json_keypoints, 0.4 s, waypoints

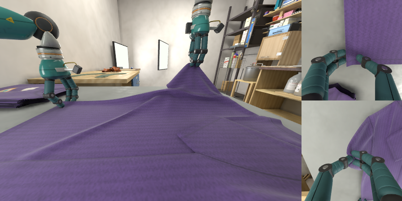R 613 -173 153, 0 0 -100, -100 -1 0, 0, tips 0 -5 142, 12 7 144, -12 7 144. L 538 316 16, -1 0 -100, -100 -1 1, 24, tips 0 20 144, 12 -22 146, -12 -21 146. Base. Head 0 20. Camera 189 0 150, 94 0 -34, 0 -100 0
{"right": {"points": [612.8, -172.5, 272.6, 623.1, -172.9, 152.6, 603.1, -173.2, 152.6], "thumb": [0.0, -4.6, 141.7], "index": [11.5, 7.0, 144.1], "middle": [-11.5, 7.2, 144.0]}, "left": {"points": [538.7, 316.4, 136.4, 516.1, 316.2, 16.6, 560.1, 316.5, 16.3], "thumb": [0.0, 19.6, 143.9], "index": [11.5, -22.0, 145.7], "middle": [-11.5, -20.8, 145.6]}, "base": [0.0, 0.0, 0.000], "head": [-0.001, 0.349]}

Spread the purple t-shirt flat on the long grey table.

{"right": {"points": [614.5, -173.3, 272.5, 623.4, -172.9, 152.4, 603.4, -173.1, 152.6], "thumb": [0.0, 17.7, 126.8], "index": [11.5, -13.1, 133.3], "middle": [-11.5, -13.0, 133.2]}, "left": {"points": [538.3, 316.9, 134.9, 528.3, 316.8, 14.9, 548.3, 317.0, 14.9], "thumb": [0.0, 0.4, 136.7], "index": [11.5, -5.6, 141.3], "middle": [-11.5, -4.5, 140.4]}, "base": [-0.1, 0.3, 0.000], "head": [0.015, 0.348]}
